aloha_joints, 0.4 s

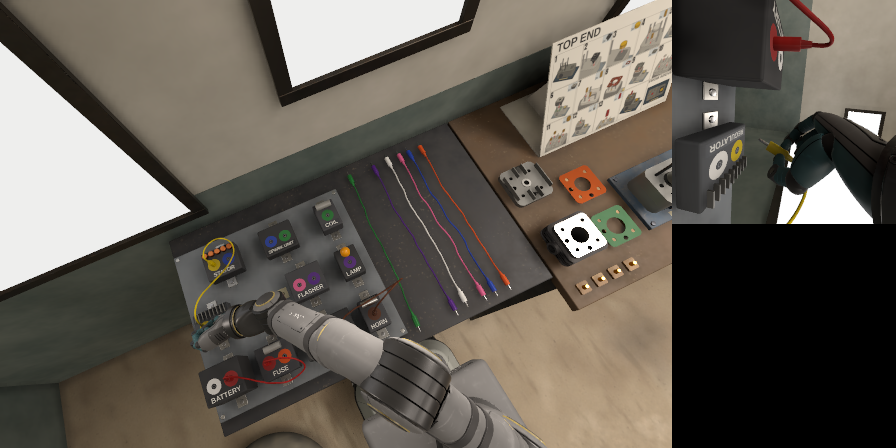R joints -26 42 7 94 -72 -36 -9, 501 403 109, 63 40 -67, -37 91 19, 2, tips 16 28 90, 16 48 92, 6 38 53. Torso joints 583. Base. Camera 282 130 901, 35 -11 -93, -45 -89 -6
[-0.461, 0.737, 0.124, 1.649, -1.258, -0.621, -0.150, 0.02, 0.016, 0.028, 0.090, 0.016, 0.048, 0.092, 0.006, 0.038, 0.053, 0.583, 0.000, 0.000, 0.000]

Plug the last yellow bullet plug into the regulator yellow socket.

[-0.480, 0.875, 0.112, 1.491, -1.227, -0.679, -0.360, 0.00, 0.016, 0.036, 0.087, 0.016, 0.041, 0.088, 0.006, 0.038, 0.053, 0.584, 0.000, 0.000, 0.000]
